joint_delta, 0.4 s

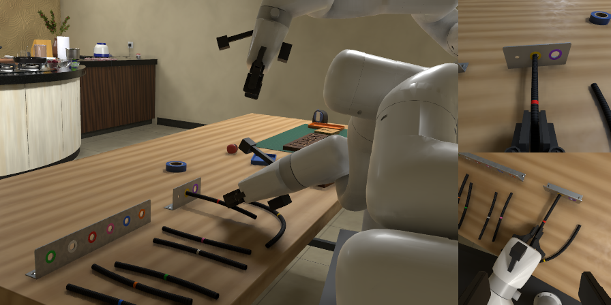R joints 27 -45 -19 134 0 75 0, 371 -277 1102, 18 27 -95, 23 -95 -23, 89. L joints 91 52 -14 84 110 -45 -59, 379 -224 869, 82 -23 -53, -28 -96 0, 8. Camera 92 749 1214, 29 -93 -23, -95 -31 5

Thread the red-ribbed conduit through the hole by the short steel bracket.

L490506503486501502490492
